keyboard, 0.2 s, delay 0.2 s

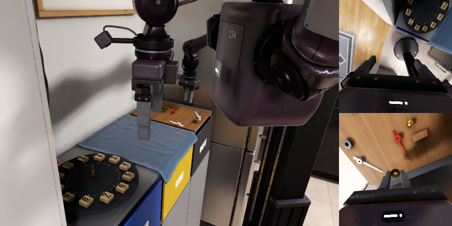R 124 487 1293, 0 100 0, -69 0 72, 27. L -25 211 447, 0 100 0, 15 0 99, 110. Base. Camera 553, 2 40 91, 100 -5 0

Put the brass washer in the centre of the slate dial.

R> a36 r4 s37 x10
